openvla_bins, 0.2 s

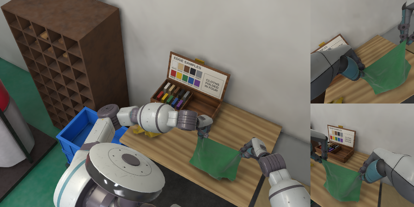R 422 239 1466, -35 40 84, 42 -74 53, 0, tips 20 49 154, 31 61 154, 7 61 154. L 245 163 1541, 7 68 73, -62 61 -50, 0, tips 17 -49 153, 31 -58 153, 4 -62 155. Base. Camera 1524, -1 -64 -77

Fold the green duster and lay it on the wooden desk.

133 127 139 128 128 128 0 128 128 128 128 128 128 128 128 128 134 128 139 128 127 128 0 128 128 128 128 128 128 128 128 128 128 128 128
